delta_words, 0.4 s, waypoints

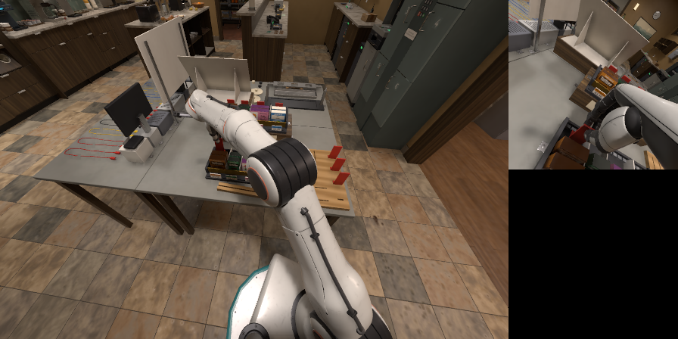R -181 564 664, -1 100 1, 15 -1 99, 0, tips 22 54 176, 34 75 178, 9 76 177, -15 61 80, -31 60 73. Base. Camera 712, 0 77 63, 100 0 0

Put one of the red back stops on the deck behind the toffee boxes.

R right 1 down 7 tipaway 0 open 1t502515495i498492497m499493497r500501500l501500500
